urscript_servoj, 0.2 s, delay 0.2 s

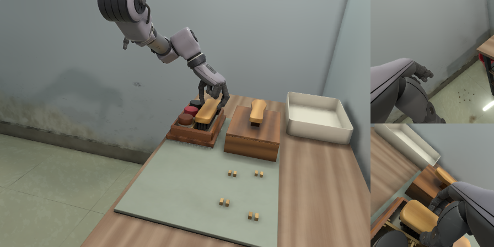R joints 16 3 48 -38 -68 101, 456 -407 97, -4 -1 -100, 6 -100 1, 42, tips 15 17 124, 23 74 125, 5 74 125, -12 43 56, -28 40 51. L joints 29 -17 56 158 50 -168, 622 -12 218, 0 0 -100, -100 0 0, 96, tips 15 12 123, 26 -105 124, 5 -106 125, -16 -106 122, -40 -102 103. Torso joints 739. Base. Camera -520 -649 479, 86 29 -42, 35 -93 7
servoj([0.2791, 0.0541, 0.8315, -0.6570, -1.1824, 1.7565]) # right
rq_move(142) # right
set_thumb([0.015, 0.017, 0.124]) # right
set_index([0.023, 0.074, 0.125]) # right
set_middle([0.005, 0.074, 0.125]) # right
set_ring([-0.012, 0.043, 0.056]) # right
set_little([-0.028, 0.040, 0.051]) # right
servoj([0.5121, -0.2972, 0.9771, 2.7532, 0.8748, -2.9263]) # left
rq_move(0) # left
set_thumb([0.015, 0.012, 0.123]) # left
set_index([0.026, -0.105, 0.124]) # left
set_middle([0.005, -0.106, 0.125]) # left
set_ring([-0.016, -0.106, 0.122]) # left
set_little([-0.040, -0.102, 0.103]) # left
set_torso([0.739])
set_base([0.000, 0.000, 0.0000])

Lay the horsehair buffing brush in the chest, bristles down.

servoj([0.3235, 0.0535, 0.6811, -0.6914, -1.0958, 1.8272]) # right
rq_move(181) # right
set_thumb([0.019, 0.052, 0.114]) # right
set_index([0.022, 0.056, 0.121]) # right
set_middle([0.005, 0.056, 0.119]) # right
set_little([-0.027, 0.040, 0.051]) # right
servoj([0.5129, -0.2969, 0.9758, 2.7543, 0.8750, -2.9263]) # left
